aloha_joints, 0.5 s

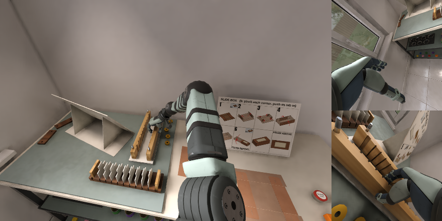R joints 131 59 -24 74 -28 -27 -67, 443 -564 74, 0 -1 -100, 94 34 -1, 34, tips 13 16 105, 20 62 105, 5 63 105, -9 34 54. L joints 162 -11 -64 124 -63 -23 -29, 390 341 351, -1 0 -100, -97 25 1, 81, tips 13 10 103, 18 -89 104, 3 -89 105, -11 -90 102. Torso joints 746. Base. Head -61 38. Camera 96 -77 693, 39 -69 -61, -87 -49 0
[2.832, -0.184, -1.112, 2.158, -1.107, -0.398, -0.514, 1.00, 0.013, 0.010, 0.103, 0.018, -0.089, 0.104, 0.003, -0.089, 0.105, -0.011, -0.090, 0.102, 2.288, 1.027, -0.426, 1.283, -0.487, -0.477, -1.166, 0.43, 0.013, 0.016, 0.105, 0.020, 0.062, 0.105, 0.005, 0.063, 0.105, -0.009, 0.034, 0.054, 0.746, 0.000, 0.000, 0.000, -1.057, 0.658]

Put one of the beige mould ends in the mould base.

[2.832, -0.183, -1.112, 2.158, -1.107, -0.399, -0.515, 1.00, 0.013, 0.010, 0.103, 0.018, -0.089, 0.104, 0.003, -0.089, 0.105, -0.011, -0.090, 0.102, 2.380, 0.996, -0.499, 1.321, -0.488, -0.492, -1.151, 0.43, 0.013, 0.015, 0.105, 0.020, 0.062, 0.105, 0.005, 0.063, 0.105, -0.009, 0.034, 0.056, 0.746, 0.000, 0.000, 0.000, -1.057, 0.658]
